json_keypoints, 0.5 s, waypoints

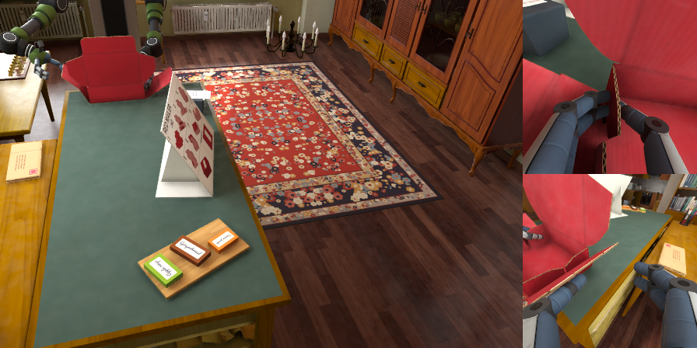R 556 -260 120, 76 53 -38, 62 -76 18, 66, tips 0 -42 145, 12 41 146, -12 41 146. L 584 101 40, 83 -4 -55, 3 -99 11, 0, tips 0 8 144, 12 -7 146, -12 -6 145. Base. Camera 2434 101 942, -75 25 -61, 27 96 6
{"right": {"points": [465.0, -324.6, 164.9, 528.9, -227.6, 112.3, 582.9, -293.4, 127.5], "thumb": [0.0, -42.2, 145.0], "index": [11.5, 41.5, 146.5], "middle": [-11.5, 41.3, 146.4]}, "left": {"points": [484.7, 105.5, 106.5, 584.8, 91.2, 41.0, 584.1, 111.1, 38.8], "thumb": [0.0, 7.5, 144.4], "index": [11.5, -6.6, 145.5], "middle": [-11.5, -5.8, 144.6]}, "base": [0.0, 0.0, 0.000]}

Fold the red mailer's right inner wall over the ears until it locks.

{"right": {"points": [475.9, -260.7, 195.3, 543.4, -167.0, 141.0, 590.0, -240.1, 142.0], "thumb": [0.0, -42.2, 146.0], "index": [11.5, 41.8, 146.8], "middle": [-11.5, 40.6, 146.7]}, "left": {"points": [482.3, 106.5, 98.7, 584.0, 91.6, 35.8, 583.4, 111.8, 33.5], "thumb": [0.0, -21.2, 125.9], "index": [11.5, 15.7, 132.9], "middle": [-11.5, 17.0, 132.9]}, "base": [0.0, -0.1, 0.000]}
